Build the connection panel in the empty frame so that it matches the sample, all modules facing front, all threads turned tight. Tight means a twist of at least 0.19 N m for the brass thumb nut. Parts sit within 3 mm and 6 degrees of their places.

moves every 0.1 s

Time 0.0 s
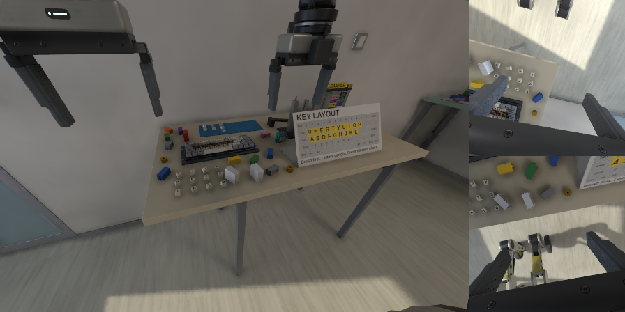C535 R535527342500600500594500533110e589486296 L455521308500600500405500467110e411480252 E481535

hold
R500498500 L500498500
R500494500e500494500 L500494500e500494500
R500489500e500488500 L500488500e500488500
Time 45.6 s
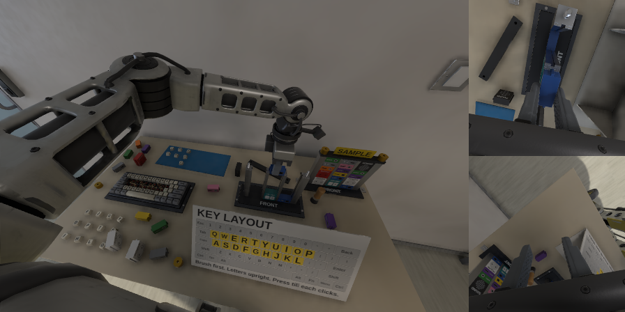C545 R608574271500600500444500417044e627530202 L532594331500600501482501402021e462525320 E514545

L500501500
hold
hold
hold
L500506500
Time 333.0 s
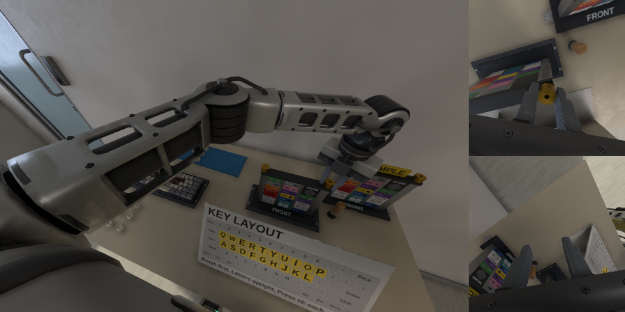C545 R611574262500600500437500422044e624529192 L566591315500600500567500426024e495531310 E519545

L500500501500558500500
L500500501500558500500
L500500501500557500500
L500500500500557500500
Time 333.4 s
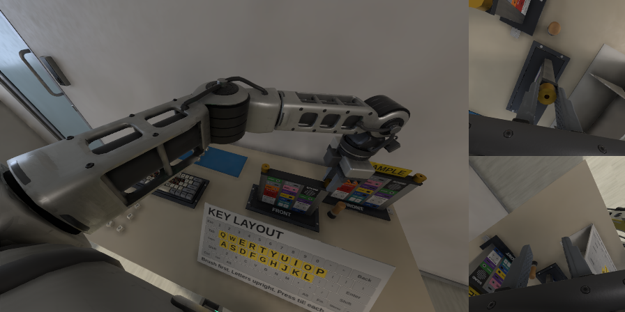C545 R611574262500600500437500422044e624529192 L566591315500600500478500402024e495531310 E519545

L500500500500557500500
L500500500500557500500
L500500500500558500500
L500500500500558500500
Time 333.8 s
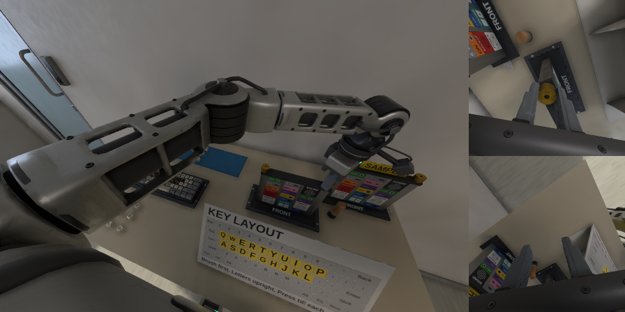C545 R611574262500600500437500422044e624529192 L566591315500600500412500452024e495531310 E519545

L500500500500557500500
L500500500500557500500
L500500500500558500500
L500500500500558500500
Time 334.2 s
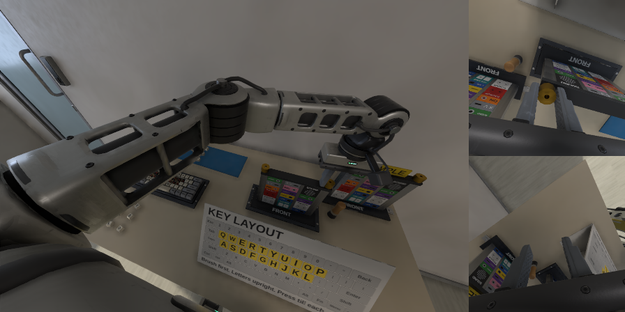C545 R611574262500600500437500422044e624529192 L566591315500600500403500524024e494531310 E519545

L500500500500557500500
L500500500500553500500
L500500500500534500500
L500500500500513500500
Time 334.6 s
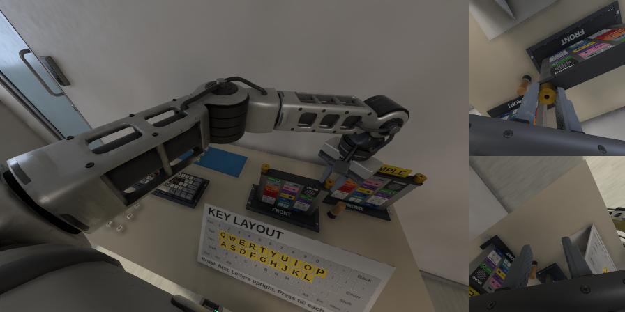C545 R611574262500600500437500422044e624529192 L566591315500600500451500587024e494531310 E519545

hold
hold
L500500500500476500510
L500500500500453500508
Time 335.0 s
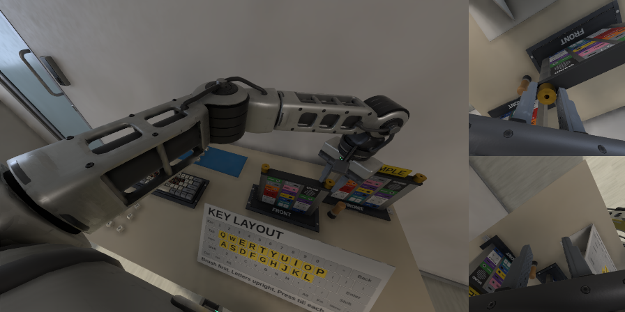C545 R611574262500600500437500422044e624529192 L566591315500600500442500581034e494531310 E519545

L500500500500443500500
L500500500500443500500
L500500500500443500500
L500500500500443500500
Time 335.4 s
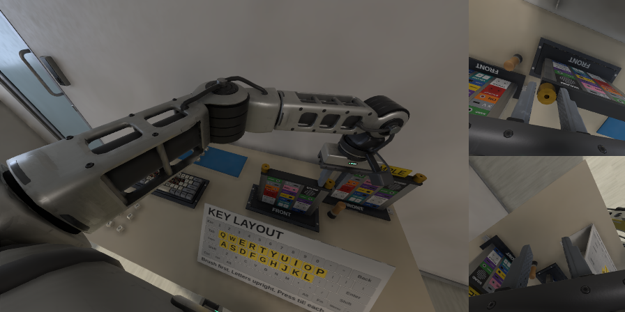C545 R611574262500600500437500422044e624529192 L566591315500600500402500521032e495531310 E519545

L500500500500443500500
L500500500500442500500
L500500500500442499500
L500500500500443499500
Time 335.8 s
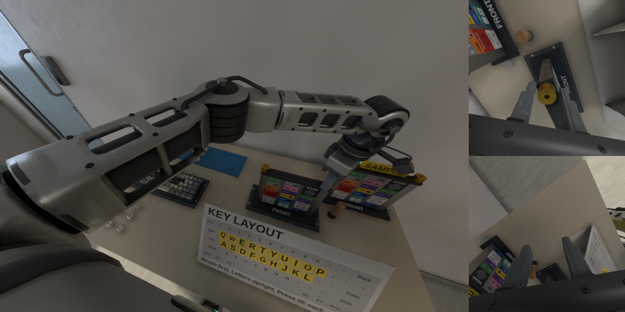C545 R611574262500600500437500422044e624529192 L566591315500600500426500432032e494531310 E519545

L500499501500443500500
L500499500500443500500
L500500500500443500500
L500500500500443500500
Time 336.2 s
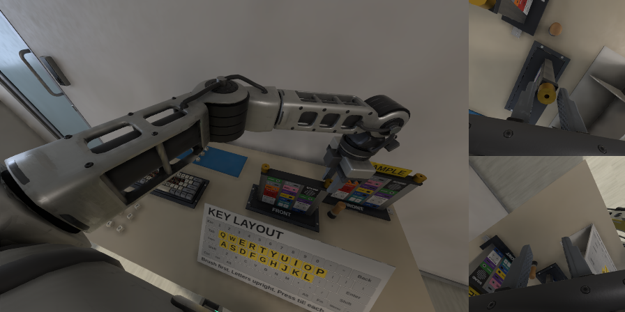C545 R611574262500600500437500422044e624529192 L566591315500600500502500400032e494530310 E519545

L500500500500442500500e502505499
L500500500500442500500
L500501500500443500500
L500501500500443500500
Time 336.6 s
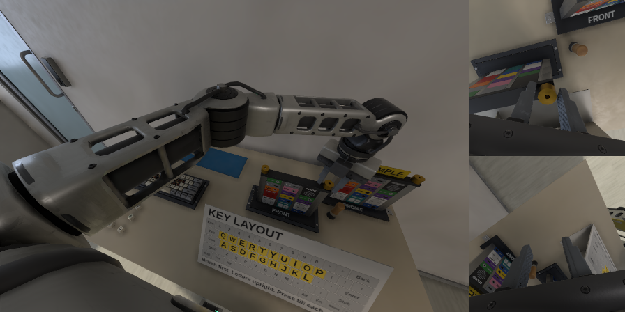C545 R611575262500600500437500422044e624529191 L566592315500600500569500428032e495533310 E519545

L500500499500443500500
L500499499500443500500
L500499500500443500500
L500500500500443500500
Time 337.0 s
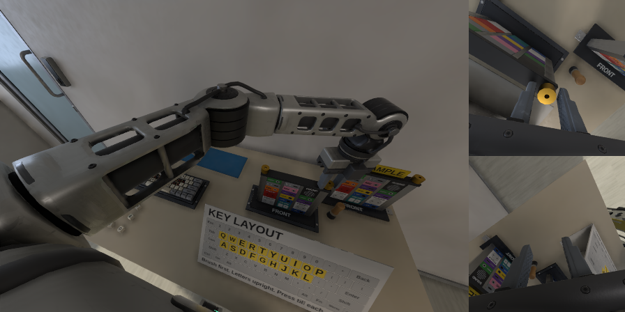C545 R611575262500600500437500422044e624529191 L566592315500600500599500515032e495533310 E519545

L500500500500442500500
L500500500500442500500
L500500500500443500500
L500500500500447500500
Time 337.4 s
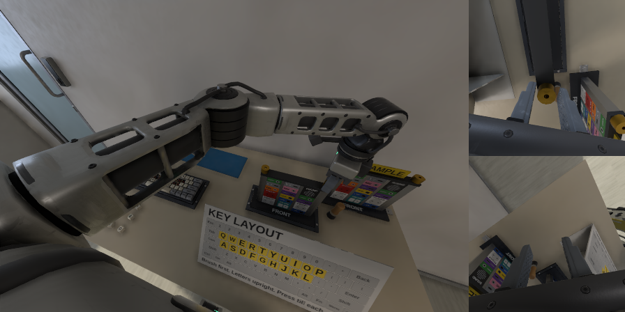C545 R611575262500600500437500422044e624529191 L566592315500600500554500584032e495533310 E519545

L500500500500466500500
hold
hold
hold
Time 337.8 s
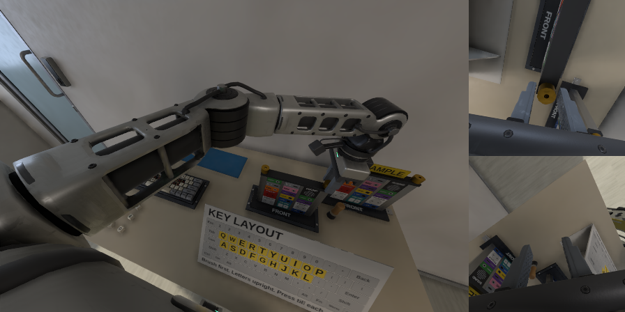C545 R611575262500600500437500423044e624529191 L566592315500600500527500596032e495533310 E519545

L500500500500524500468
L500500500500547500500
L500500500500556500500
L500500500500557500500
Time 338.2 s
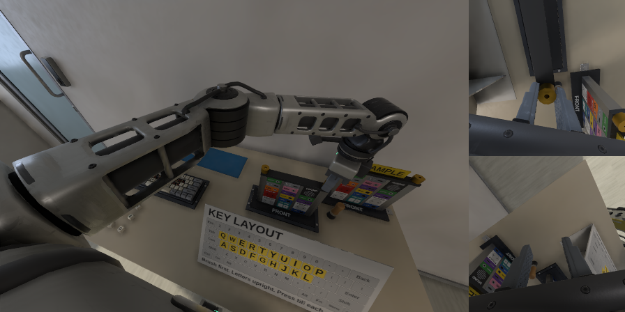C545 R611575262500600500437500422044e624529191 L566592315500600500573500568023e495533310 E519545

L500500500500557500500
L500500500500557500500
L500500500500557500500
L500500500500558500500
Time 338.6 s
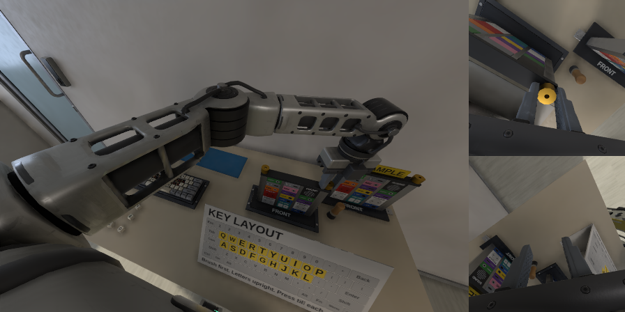C545 R611575262500600500437500422044e624529191 L566592315500600500600500491023e495533310 E519545

L500500500500558500500
L500500500500557500500
L500500500500557500500
L500500500500557500500
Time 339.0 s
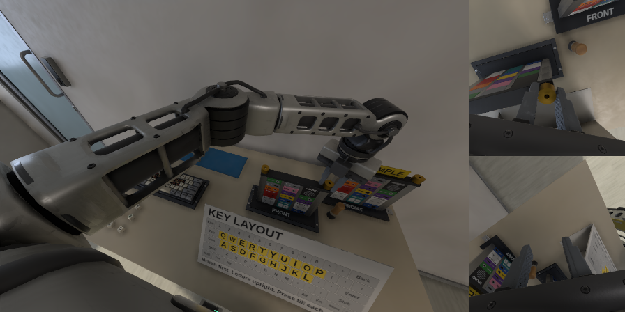C545 R611575262500600500437500422044e624529191 L566592315500600500559500419023e495532310 E519545

L500500500500557500500
L500500500500557500500
L500500501500558500500
L500500501500558500500
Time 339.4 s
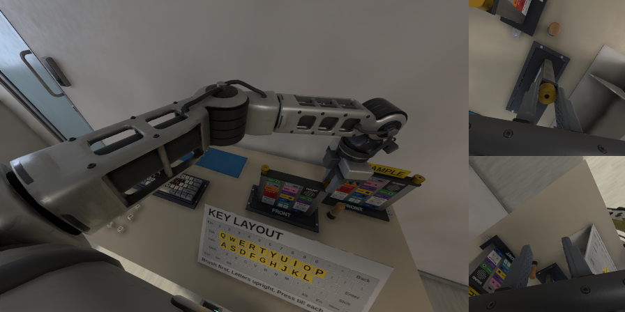C545 R611575262500600500437500422044e624529191 L566592315500600500478500402023e494532310 E519545

L500500501500557500500
L500500500500557500500
L500500500500557500500
L500500500500557500500
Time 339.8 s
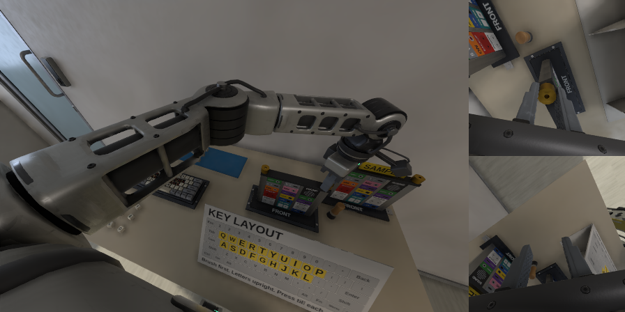C545 R611575262500600500437500422044e624529191 L566592315500600500412500452023e494532310 E519545

L500500501500557500500
L500500501500558500500
L500500501500558500500
L500500500500557500500
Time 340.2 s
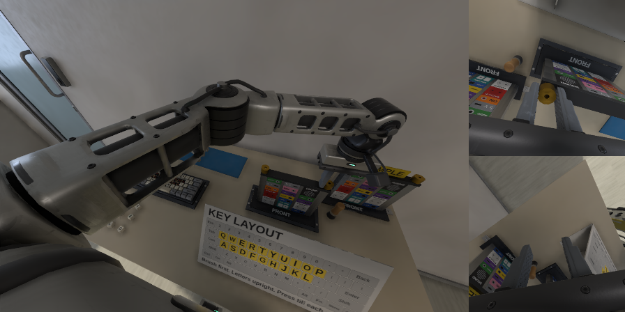C545 R611575262500600500437500422044e624529192 L566592315500600500406500534023e495532310 E519545

L500500500500557500500
L500500500500553500500
L500500500500534500500
hold
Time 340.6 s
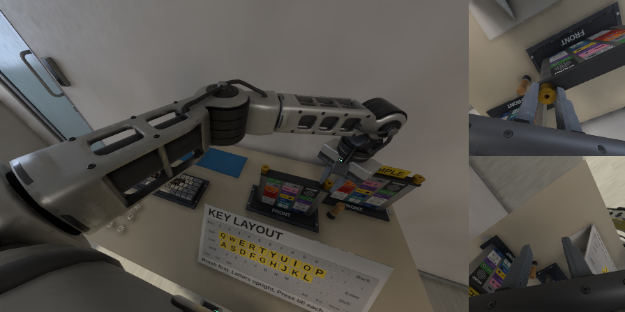C545 R611575262500600500437500422044e624529191 L566592315500600500451500587023e495532310 E519545

hold
hold
L500500500500477500510
L500500500500453500508
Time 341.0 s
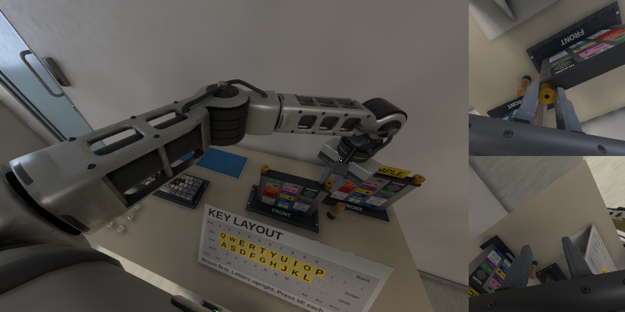C545 R611575262500600500437500422044e624529191 L566592315500600500441500581031e495532310 E519545

L500500500500443500500
L500500500500443500500
L500500500500443500500
L500500500500443500500
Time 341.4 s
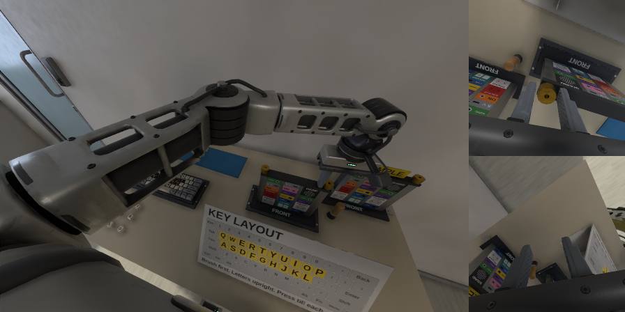C545 R611575262500600500437500422044e624529191 L566592315500600500401500510031e495532310 E519545

L500500500500443500500
L500500500501443500500
L500499501501443500500
L500499500500443500500
